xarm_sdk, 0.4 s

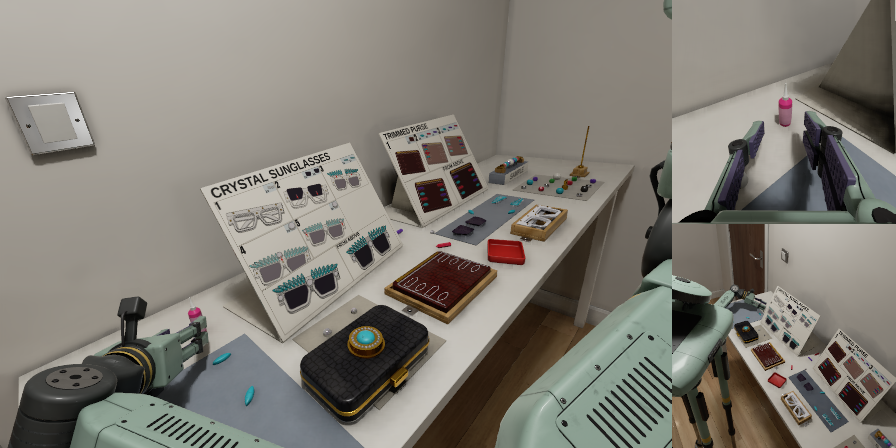R 905 -106 48, 12 -90 -42, -99 -14 0, 50. Base. Camera 595 309 401, 8 -92 -39, -99 -4 -10
arm.set_servo_cartesian([904.9, -106.1, 48.1, -180.0, -65.3, -82.2])
arm.set_gripper_position(354)
base.move(0.0, 0.0, 0.0)

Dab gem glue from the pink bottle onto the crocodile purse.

arm.set_servo_cartesian([909.3, -153.6, 31.3, -180.0, -65.1, -82.3])
arm.set_gripper_position(286)
base.move(-0.1, 0.1, 0.0)
